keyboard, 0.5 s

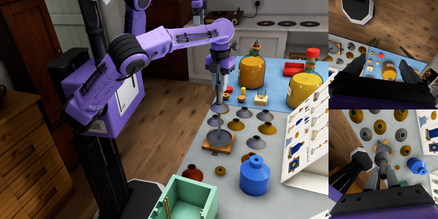R 157 488 851, 0 100 0, 78 0 -63, 23. L 134 383 1314, 0 100 0, 29 0 96, 94. Base. Camera 768, -6 55 83, 99 11 0

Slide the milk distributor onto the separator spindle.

R> d1 f17 x10
